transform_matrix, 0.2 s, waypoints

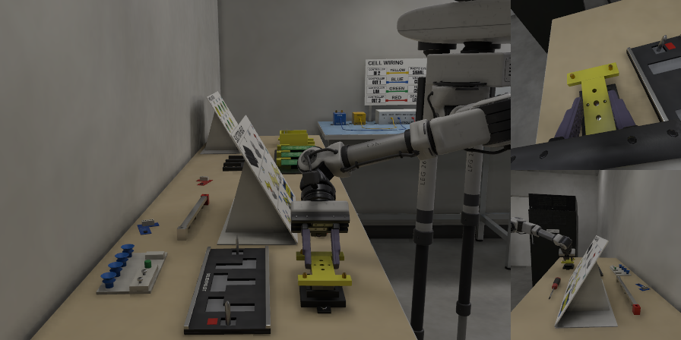R 795 56 66, 52 56 -64, 74 -68 0, 40. Base. Camera 1457 671 436, -62 -75 -21, -77 64 -2
matrix: 0.433 0.736 0.520 0.795 0.476 -0.677 0.562 0.056 0.766 0.004 -0.643 0.066; gripper: 0.040
base: 0.000 0.000 0.000

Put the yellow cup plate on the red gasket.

matrix: 0.433 0.736 0.520 0.795 0.477 -0.677 0.561 0.056 0.765 0.004 -0.644 0.066; gripper: 0.052
